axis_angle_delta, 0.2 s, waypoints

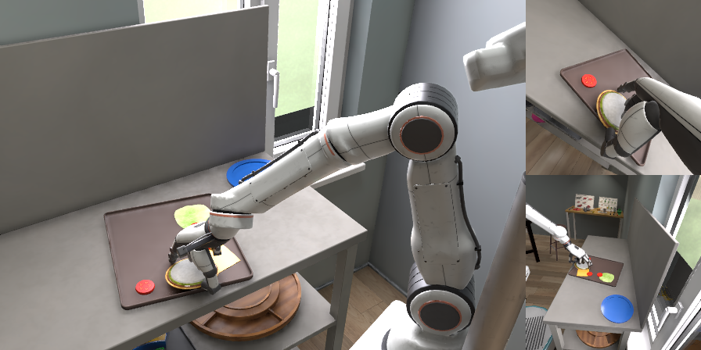R 558 166 21, -8 1 -100, 98 -19 -8, 65, tips 24 33 155, 32 176 163, 9 62 105, -18 166 167, -30 56 85. Camera -138 759 907, 55 -64 -54, -75 -66 2

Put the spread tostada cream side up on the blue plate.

position: -0.1 0.0 -0.4; rotation: 0.31 -0.95 0.00 1.1; gripper: 6.4; thumb: 0.0 0.0 0.0; index: 0.0 0.1 -0.1; middle: 0.0 0.0 0.0; ring: 0.0 -0.2 0.1; little: 0.1 0.0 0.0
